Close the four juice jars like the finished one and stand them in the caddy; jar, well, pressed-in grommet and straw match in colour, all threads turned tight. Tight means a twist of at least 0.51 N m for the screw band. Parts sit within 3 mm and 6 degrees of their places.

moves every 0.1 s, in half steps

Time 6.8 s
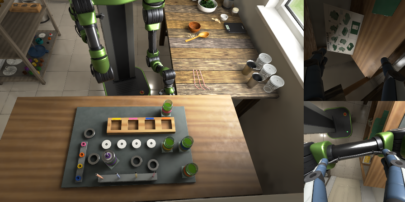C559 R424665452500600500533500406126t500425646i512574647m488574647e440691410 L551775408528554421482584551126t500575645i512426647m488426647e514771515

R500500503 L498498501t500499500i500501500m500501500
L493498510t500491500i500509500m500509500
L483496524t500488500i500512500m500512500
L468496548t500489500i500511500m500511500
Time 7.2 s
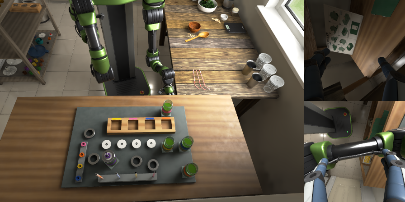C559 R424665452500600501533501406126t500425646i512574647m488574647e440691410 L549775410527554421482584551113t500566646i512436647m488436647e513772516

L454496567t500489500i500511500m500511500
L444496579t500489500i500511500m500511500
L442494583t500489500i500511500m500511500
R498498501 L449494573t500489500i500511500m500511500
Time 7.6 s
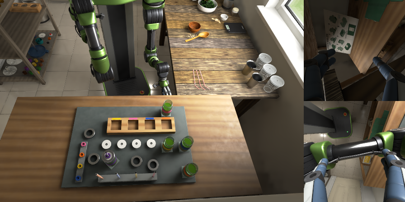C559 R424665452500600500533501406126t500425646i512574647m488574647e440691410 L539774424528554421482584551088t500553646i512448647m488448647e509773529

L460496558t500489500i500511500m500511500
L473498539t500489500i500511500m500511500
Lt500487499i500510500m500510500
Lt500498500i500503500m500503500
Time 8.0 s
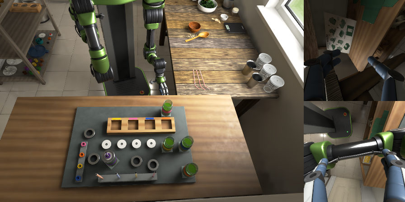C559 R424665452500600500533500406126t500425646i512574647m488574647e440691410 L535774430528554421482584551063t500540646i512460647m488460647e506773537

Lt500489498i500509499m500509499
Lt500502500i500499500m500499500
Li500499500m500499500
R500498503 L498496501
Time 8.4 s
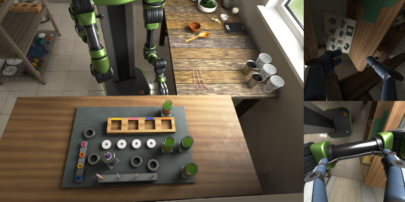C559 R424665452500600500533501406126t500425646i512574647m488574647e440691410 L535774430527554421482584551061t500540645i512461647m488461647e506773537

R500492503e500494500 L498490501e500492500
R500482503e500486500 L498482501e500482500
R500472503e500474500 L501472502e500472500
R500464503e500466500 L500464503e500464500
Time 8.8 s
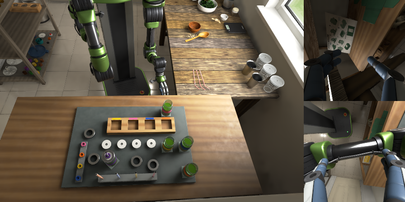C559 R424662452500600500533500406126t500425646i512574647m488574647e440688410 L535770430527554421482584551063t500541645i512460647m488460647e506770537

R498456501e500458500 L500456503e500456497
R498446501e499450498 L498446501e502452496
R498440501e499442498 L500438500e501450492
R500440503e500442500 L500438500e503450493
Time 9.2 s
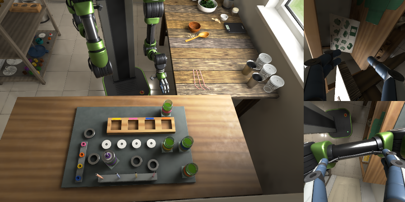C559 R424652452500600500533500406126t500425646i512574647m488574647e440679410 L535760430527554421482584551063t500541645i512460647m488460647e507762537

R500442503e500446500 L500442500e501450494
R500448503e500450500 L498448501e500450497
R500448503e500452500 L500448503e500450500
R500450503e500452500 L500448503e500450500
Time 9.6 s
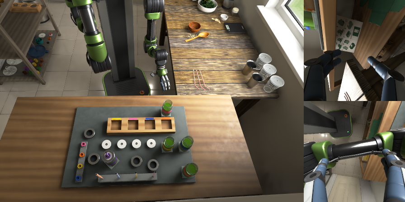C559 R424644452500600501533501406126t500425646i512574647m488574647e440669410 L535752430527554421482584551063t500541645i512460647m488460647e507753536

R500450503e500454500 L501450502e500450500
R500450503e500452500 L500450500e500450497
R498452501e498454501 L498450501e500450500
R498448501e499452498 L498448501e502450499
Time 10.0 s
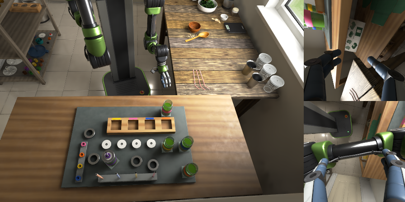C559 R424634452500600500533500406126t500425646i512574647m488574647e440660410 L535742430527554421482584551063t500541645i512460647m488460647e507744536

R497450502e497452500 L500450503e500450500
R498450504e500452500 L500450503e500450500
R500450503e500452500 L498448501e500450497
R500450503e500452500 L498448501e500450497
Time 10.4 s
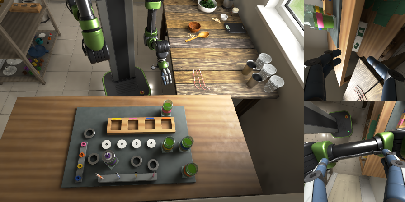C559 R424624452500600500533500406126t500425646i512574647m488574647e440651410 L535733430527554421482584551063t500541645i512460647m488460647e507735536

R500450503e500454500 L500450500e500450500
R500450503e500452500 L501450502e500450500
R500448503e500450500 L500448503e500450497
R500450503e500452500 L500448503e500452497
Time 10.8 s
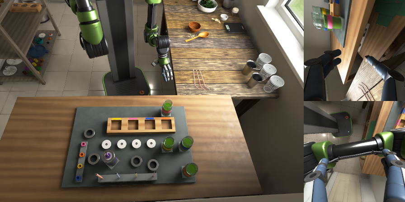C559 R424615452500600500533500406126t500425646i512574647m488574647e440642410 L535724430527554421482584551063t500541645i512460647m488460647e507726536

R500452503e500454500 L498452501e500452500
R498452501e500454500 L498452501e500450500
R498448501e500450500 L498448501e500450497
R498448501e499450498 L500446503e500450497
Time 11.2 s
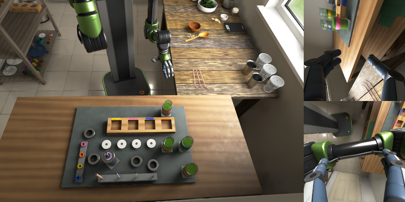C559 R424607452500600500533500406126t500425646i512574647m488574647e440633410 L535715430527554421482584551063t500541645i512460647m488460647e507717536

R498450504e500452500 L500450503e500450497
R498452504e500454500 L500452503e500450500
R500450503e500452500 L500450500e500450497
R500450503e500452500 L500448500e500450497
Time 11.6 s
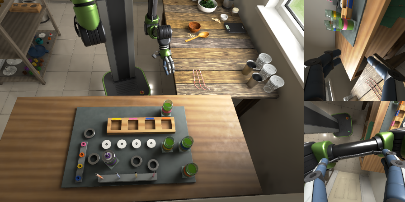C559 R424598452500600500533500406126t500425646i512574647m488574647e440624410 L535706430527554421482584551063t500541645i512460647m488460647e507708536

R500448503e500452500 L498448501e500450497
R500452503e500454500 L500450503e500450500
R500456503e498460501 L500456503e498450504
R500466503e498468501 L500464503e497452507
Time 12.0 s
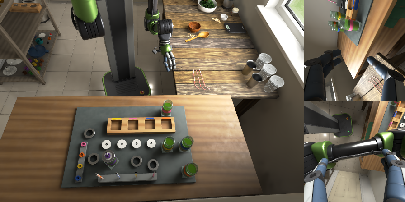C559 R424589452500600500533500406126t500425646i512574647m488574647e440616410 L535698430527554421482584551063t500541645i512460647m488460647e507699537

R500474503 L498476501e499466506
L500486503e500482500
hold
R498496501
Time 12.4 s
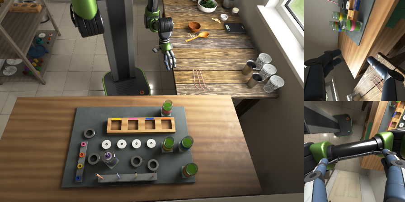C559 R424587452500600501533501406126t500425646i512574647m488574647e440613410 L535696430527554421482584551063t500541645i512460647m488460647e506695538

L498496501
hold
R498498504
hold
R502496499503500505500t500508500i500492500m500492500 L502498499498496501500
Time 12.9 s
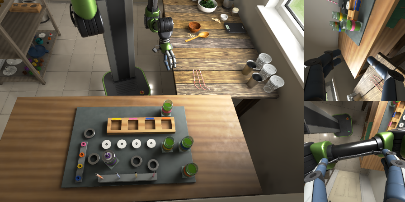C559 R424587452500600500533500406126t500425646i512574647m488574647e440612410 L535695430528554421482584551063t500541645i512460647m488460647e506695537

R505494489514500512500t500512500i500488500m500488500 L507498495499490506500
R509490474526498526500t500511500i500489500m500489500 L512500486497482512500
R516488457538496539500t500510499i500490499m500490499 L519502479494470519500
R524490444546494551500t500511500i500489500m500489500 L526502471493460525500
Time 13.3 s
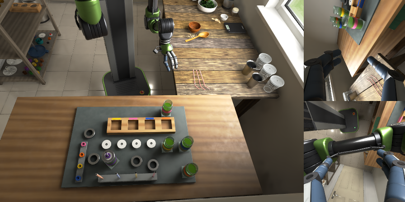C559 R425586448486598514533518407106t500438646i512561647m488561647e444619413 L537696428532555423472584547063t500541645i512460647m488460647e507695534

R531494436549490558500t500511500i500489500m500489500 L531502468493454527500
R537500434547488562500t500512500i500488500m500488500 L534502466494450529500
R540506435544484565500t500511500i500489500m500489500 L533504467495450531500
R542514435542482566500t500511500i500489500m500489500 L532506465496450532500
